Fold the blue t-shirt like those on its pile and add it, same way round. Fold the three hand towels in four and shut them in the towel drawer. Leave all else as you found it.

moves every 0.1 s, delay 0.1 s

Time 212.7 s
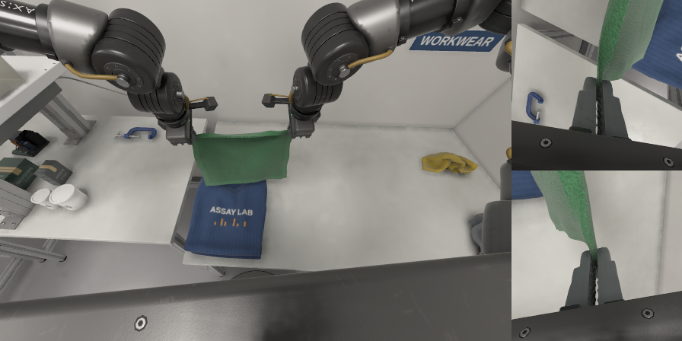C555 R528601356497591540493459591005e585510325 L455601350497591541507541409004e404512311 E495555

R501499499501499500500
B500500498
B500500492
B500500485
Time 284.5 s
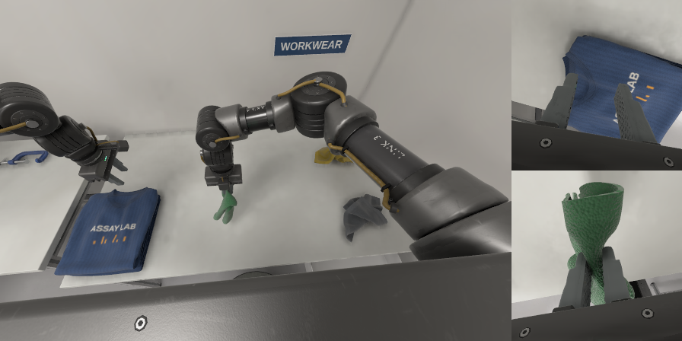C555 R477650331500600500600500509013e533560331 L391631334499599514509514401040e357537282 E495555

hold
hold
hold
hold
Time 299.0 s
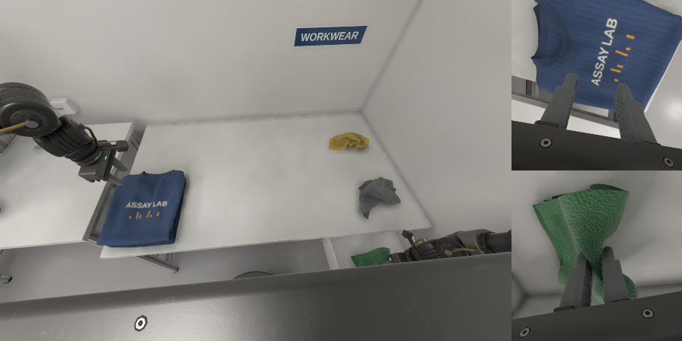C555 R638715280486599499599514509012e650583272 L391631334499599514509514401040e357538281 E495555

R519513501
R518513502500499499500
R517513501
R515512502500500499500
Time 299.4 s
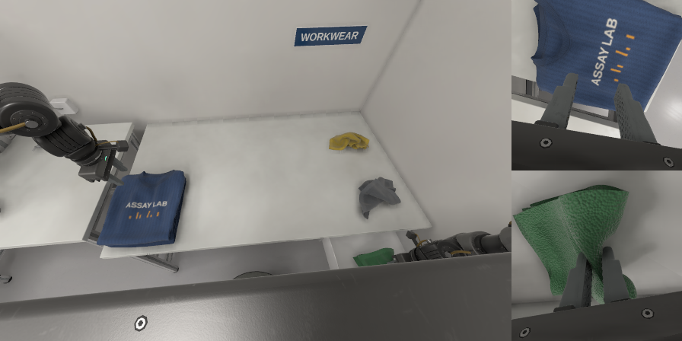C555 R646721281487599499599513510012e646590273 L391631334499599514509514401040e357538281 E495555

R511508500
hold
hold
hold
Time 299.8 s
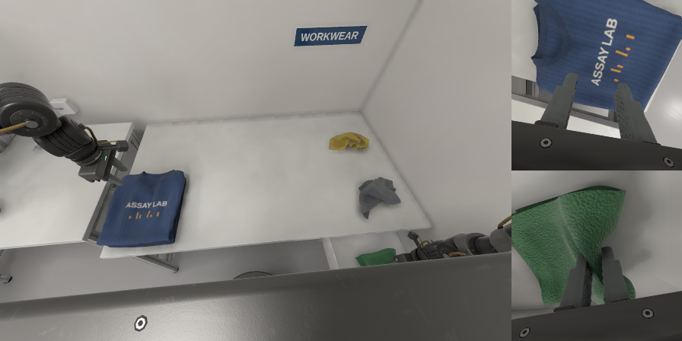C555 R649724281488599499599512509012e645592272 L391631334499599514509514401040e357538281 E495555

R503505500500500499500
R506511501
R507514501500500498500
R507512501500500497500
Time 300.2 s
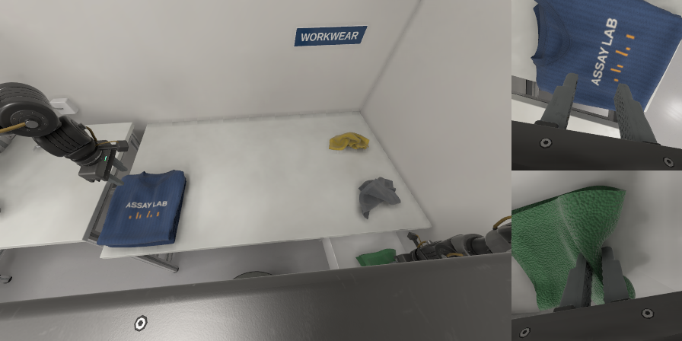C555 R651727281489599499599511509012e643596273 L391631334499599514509514401040e357538281 E495555

R506509500
R505507501501499497506
R503505500
R502503500500500498510
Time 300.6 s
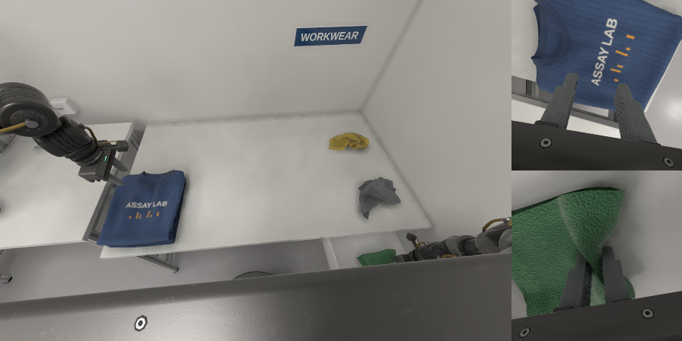C555 R653729282492600499599508509013e642599273 L391631334499599514509514401040e357538281 E495555

R502502500500500498505
R502501501500500498505
R502500500
R504499500500500499519
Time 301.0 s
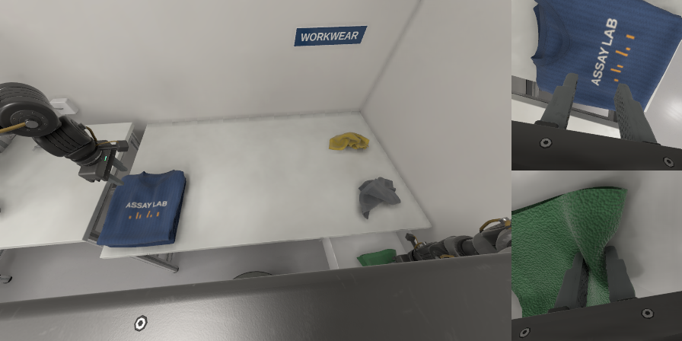C555 R654730282495600499599505509028e641600273 L391631334499599514509514401040e357538281 E495555

R506499500
R507499500500500499510
R506499500
R505498501500500499500
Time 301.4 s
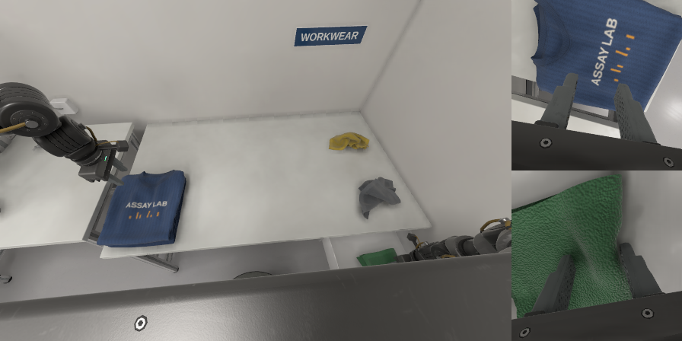C555 R656730282496600499599504509048e641600273 L391631334499599514509514401040e357538281 E495555

R504495501
R502491501500500499500
R501484500500500498500
R500478501
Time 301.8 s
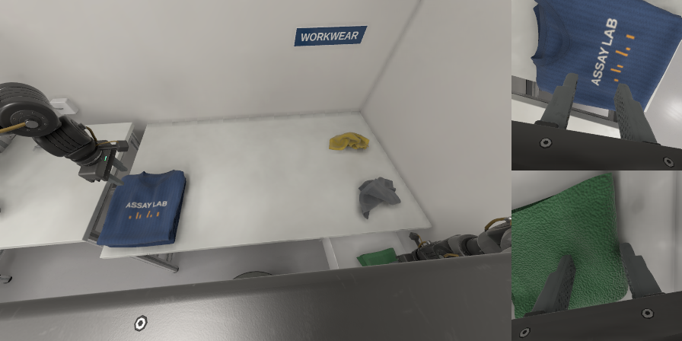C555 R657727282497600499600503509048e643596273 L391631334499599514509514401040e357538281 E495555

R501473502
R501471502500500499503
R500470502
R499470502500501499500
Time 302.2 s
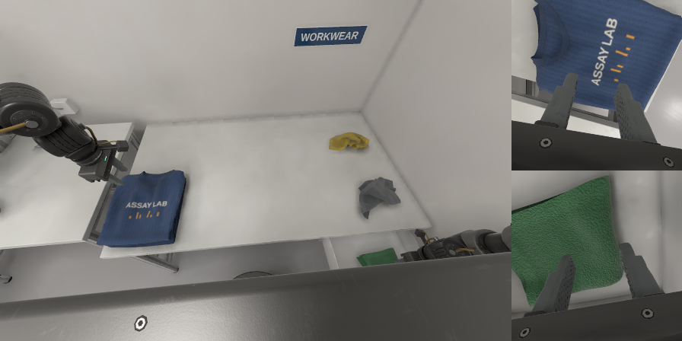C555 R657716283499600500600501509048e649585272 L391631334499599514509514401040e357538281 E495555

R499471503500503499500
R498472505500505499500
R495472507500506500500
R492472509500506501500
